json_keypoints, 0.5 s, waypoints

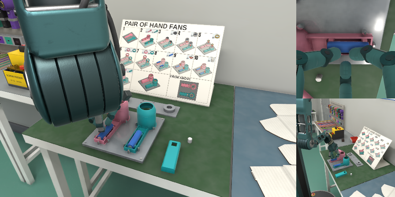R 210 177 42, 2 0 -100, -100 8 -2, 14, tips 0 -17 149, 13 8 149, -12 7 149. Base. Camera -22 -267 422, 59 62 -51, 72 -69 0
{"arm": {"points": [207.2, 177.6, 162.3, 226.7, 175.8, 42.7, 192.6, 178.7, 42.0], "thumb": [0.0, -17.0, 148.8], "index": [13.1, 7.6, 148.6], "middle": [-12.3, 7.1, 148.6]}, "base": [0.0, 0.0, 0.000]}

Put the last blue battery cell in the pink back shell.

{"arm": {"points": [206.3, 177.6, 166.4, 233.7, 175.2, 46.5, 180.0, 179.3, 46.2], "thumb": [0.0, -24.8, 152.7], "index": [21.2, 12.1, 152.5], "middle": [-21.3, 12.1, 152.5]}, "base": [0.3, 0.0, -0.001]}
